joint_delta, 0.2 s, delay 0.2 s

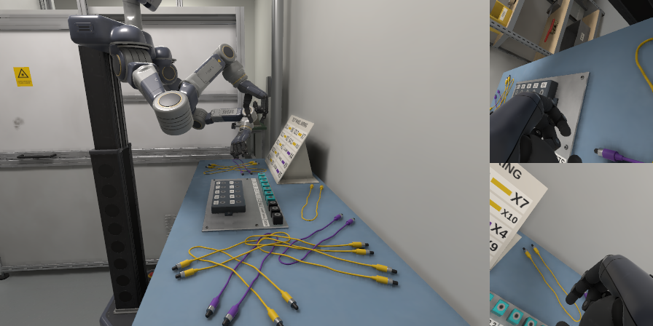R joints 49 64 -65 114 44 -97 45, 488 -191 303, 0 0 -100, 100 0 0, 12, tips 15 28 124, 15 66 126, 6 44 74, -10 40 66, -22 39 60. L joints 39 41 -66 74 77 -94 -114, 442 111 82, 18 -18 -97, 69 73 0, 13, tips 17 -27 106, 18 -67 107, 6 -43 74, -10 -40 66, -21 -39 60. Torso joints 726. Base. Camera 395 -1159 405, 5 96 -26, 100 -5 -1

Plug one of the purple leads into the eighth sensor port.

R500500500500500500500501t500500501i500500500m500500500r500500500l501500500 L490494490475495521479499t500500500i500500500m500500500r500499500l500500499 B500500500
